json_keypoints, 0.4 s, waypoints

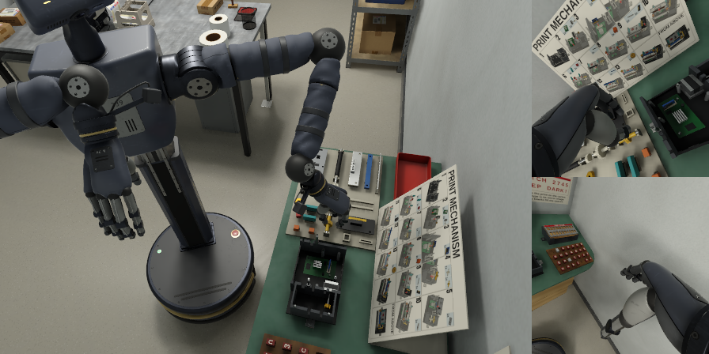R 433 74 477, 0 0 -100, 100 0 0, 96, tips 15 -12 123, 21 106 124, 4 106 125, -13 107 122, -28 104 102. L 369 500 123, -1 -5 -100, -44 -90 5, 11, tips 15 -29 124, 15 -65 125, 6 -44 74, -10 -40 66, -21 -39 60. Base. Camera 861 269 1020, -61 8 -79, 22 97 -8
{"right": {"points": [433.3, 73.9, 596.7, 375.3, 73.9, 476.7, 491.3, 73.9, 476.7], "thumb": [14.9, -12.1, 123.1], "index": [21.1, 105.7, 124.2], "middle": [3.9, 106.3, 125.3], "ring": [-12.5, 106.7, 121.6], "little": [-28.2, 104.4, 102.2]}, "left": {"points": [370.0, 506.6, 242.7, 362.1, 486.7, 123.7, 375.6, 514.2, 122.1], "thumb": [15.2, -28.7, 123.9], "index": [15.2, -65.1, 125.2], "middle": [6.2, -43.8, 74.2], "ring": [-9.6, -39.9, 65.9], "little": [-21.4, -39.2, 59.6]}, "base": [0.0, 0.0, 0.000]}

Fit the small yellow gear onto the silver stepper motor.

{"right": {"points": [434.5, 73.3, 596.2, 376.5, 73.3, 476.3, 492.5, 73.3, 476.2], "thumb": [14.9, -12.0, 123.1]}, "left": {"points": [320.5, 531.7, 188.4, 306.7, 503.9, 71.5, 320.5, 531.1, 67.4], "thumb": [14.8, -28.3, 124.0], "index": [14.8, -65.0, 125.2], "middle": [6.4, -43.3, 73.9], "ring": [-9.7, -39.8, 65.9], "little": [-21.1, -39.3, 59.1]}, "base": [0.0, 0.0, -0.001]}
